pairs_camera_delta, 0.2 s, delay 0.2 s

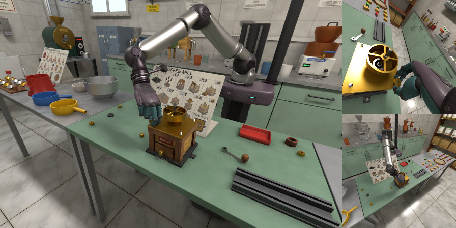R -67 26 572, -4 90 44, 49 40 -78, 16, tips 15 31 124, 25 62 125, 6 62 125, -10 40 60, -21 40 54. Base. Camera 419, 4 -89 -45

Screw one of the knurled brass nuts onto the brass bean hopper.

position x=+0 y=+0 z=+0 rotation rx=-0.8 ry=+25.0 rz=+12.3 grip=-15 thumb thumb_x=+3 thumb_y=+28 thumb_z=-11 index index_x=-3 index_y=-15 index_z=-5 middle middle_x=-1 middle_y=-14 middle_z=-6 ring ring_x=+0 ring_y=+1 ring_z=-3 little little_x=+0 little_y=+2 little_z=-3 | base forward=+0 left=+0 turn_left=+0.0
